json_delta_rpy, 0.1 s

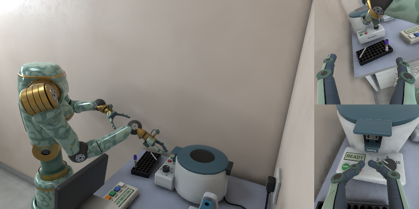R 495 -161 127, 70 -45 -56, -54 -84 0, 4, tips 0 -8 96, 0 7 97. L 336 71 187, 58 -73 -35, -81 -50 -30, 83, tips 0 50 96, 0 -49 97. Camera 224 -935 628, 27 91 -33, 96 -28 1

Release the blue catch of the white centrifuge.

{"right": {"position": {"x": 6.0, "y": -7.0, "z": -7.4}, "rotation": {"roll": -0.8, "pitch": -0.5, "yaw": 0.2}}}
